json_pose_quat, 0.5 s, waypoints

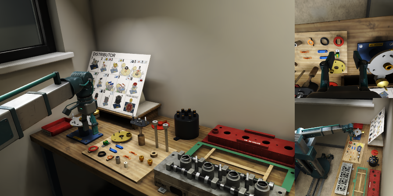R 241 -647 101, 1 0 -100, 100 -4 1, 55. Base. Camera -609 -66 587, 62 -71 -34, -77 -63 -8
{"arm": {"position": [0.241, -0.647, 0.101], "rotation": [0.004, 0.721, 0.693, 0.001], "gripper": 0.055}, "base": [0.000, 0.000, 0.000]}

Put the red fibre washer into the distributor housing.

{"arm": {"position": [0.222, -0.629, 0.032], "rotation": [0.003, 0.723, 0.691, 0.000]}}
